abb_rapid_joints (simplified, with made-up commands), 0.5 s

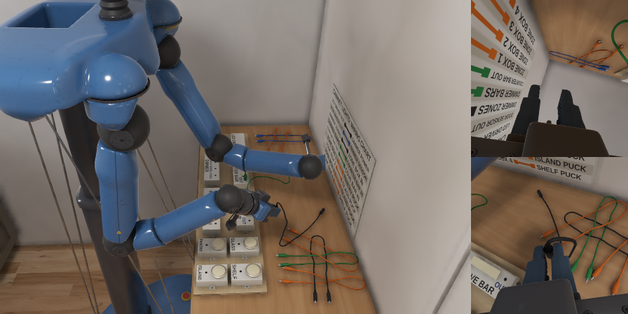R joints -11 -16 133 23 -72 -27, 442 -62 198, 58 49 -64, 64 -77 0, 10. L joints -21 25 75 -62 -104 -85, 591 223 187, 16 85 -50, -98 11 -14, 25. Torso joints 788. Base. Camera 360 -945 1059, -3 80 -60, 100 5 1
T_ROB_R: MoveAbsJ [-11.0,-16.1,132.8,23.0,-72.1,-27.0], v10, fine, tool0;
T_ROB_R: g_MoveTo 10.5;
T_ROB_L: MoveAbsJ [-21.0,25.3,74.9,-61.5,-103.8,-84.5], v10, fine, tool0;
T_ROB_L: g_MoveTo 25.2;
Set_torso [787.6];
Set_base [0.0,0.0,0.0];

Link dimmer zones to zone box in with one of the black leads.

T_ROB_R: MoveAbsJ [-11.1,-16.1,132.8,22.8,-72.1,-26.9], v80, fine, tool0;
T_ROB_R: g_MoveTo 0.4;
T_ROB_L: MoveAbsJ [-20.9,25.2,75.0,-61.5,-103.7,-84.6], v150, fine, tool0;
Set_base [-0.1,-0.1,-4.8];
